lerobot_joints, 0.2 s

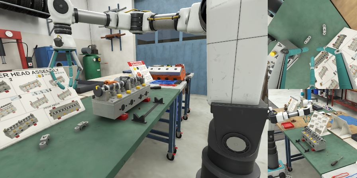R joints 103 14 -93 77 -86 90 -133, 574 61 980, 8 0 -100, 96 28 7, 35, tips 0 -24 199, 21 12 199, -21 12 199. Torso joints 317. Base. Camera 49 368 1083, 53 -82 -23, -84 -54 -4
{"j1.pos": 102.5, "j2.pos": 14.4, "j3.pos": -92.7, "j4.pos": 77.2, "j5.pos": -85.7, "j6.pos": 89.7, "j7.pos": -133.5, "grip.pos": 20, "thumb_x.pos": 0.0, "thumb_y.pos": -23.8, "thumb_z.pos": 199.4, "index_x.pos": 21.0, "index_y.pos": 11.9, "index_z.pos": 199.2, "middle_x.pos": -20.7, "middle_y.pos": 12.2, "middle_z.pos": 199.0, "t1.pos": 317.0, "forward.pos": 0.0, "left.pos": 0.0, "turn_left.pos": 0.0}

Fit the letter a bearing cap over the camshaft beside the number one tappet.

{"j1.pos": 98.8, "j2.pos": 4.0, "j3.pos": -93.4, "j4.pos": 63.9, "j5.pos": -86.0, "j6.pos": 88.2, "j7.pos": -139.9, "grip.pos": 20, "thumb_x.pos": 0.0, "thumb_y.pos": -24.0, "thumb_z.pos": 199.4, "index_x.pos": 20.2, "index_y.pos": 11.6, "index_z.pos": 199.2, "middle_x.pos": -20.0, "middle_y.pos": 11.9, "middle_z.pos": 198.9, "t1.pos": 317.0, "forward.pos": 0.1, "left.pos": 0.0, "turn_left.pos": 0.0}
